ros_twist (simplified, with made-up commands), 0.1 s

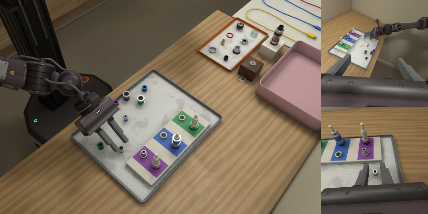R 644 -256 52, 79 -4 -62, -5 -100 0, 26. L 536 185 316, 7 -89 -45, -96 -18 21, 110. Camera 952 -529 790, -32 49 -81, 81 59 4

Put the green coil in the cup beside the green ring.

right_twist: {linear: {x: -0.002, y: 0.006, z: -0.059}, angular: {x: 0.00, y: 0.00, z: 0.00}}
right_gripper: {position: 0.026}
left_twist: {linear: {x: 0.000, y: 0.000, z: 0.000}, angular: {x: 0.00, y: 0.00, z: 0.00}}
left_gripper: {position: 0.110}
